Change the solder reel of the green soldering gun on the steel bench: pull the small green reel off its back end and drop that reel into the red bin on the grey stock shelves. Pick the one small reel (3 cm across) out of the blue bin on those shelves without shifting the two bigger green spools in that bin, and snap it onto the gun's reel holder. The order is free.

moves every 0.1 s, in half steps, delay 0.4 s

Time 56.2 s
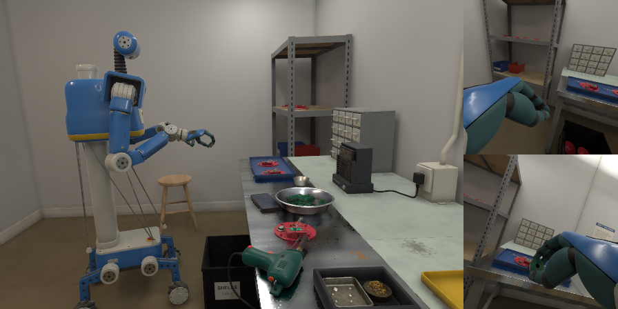C511 R468565646563571531577442475022t515528624i525564625m506565625e363572580 L435573702553564445423510438000t515459624i521449625m504451625e310564729

B479438479
B481441479
B483446481
B484451483
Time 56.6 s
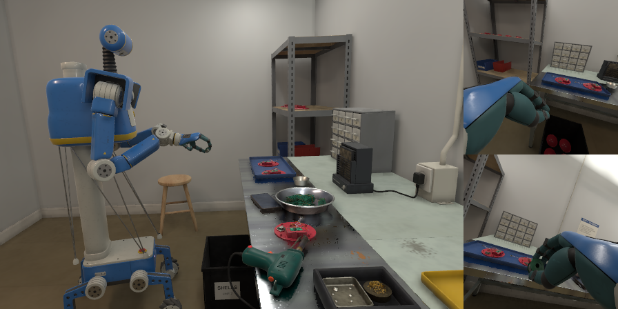C511 R466564607565571527576442469022t516528624i526563624m506565625e357572549 L437573665549564441419510443000t515459624i521449625m504451625e314564701

B486457486
B488464488
B491471490
B493478492
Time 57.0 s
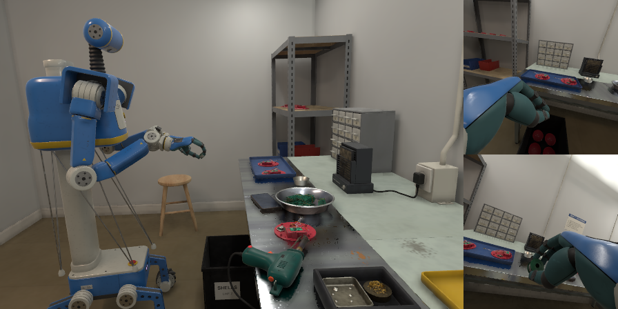C511 R462564574567571523574442465022t516528624i526563624m506565625e350572523 L437573634546564439415511448000t515459624i521449625m504451625e316564677

B496486495
Rt508543477i494476489 B498494498
B500495499
Rt508543478i492475489 B503490497
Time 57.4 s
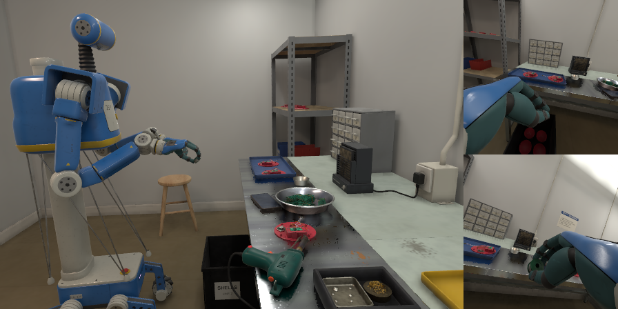C511 R459564558567571521572442463022t516528624i526563624m506565625e346572511 L436573618544564437414511450000t515459624i521449625m504451625e317564667

Ri487475488 B505481494
B507472491
Ri496473489 B509463488
Rt503540480i497475490m501483491 B511455486
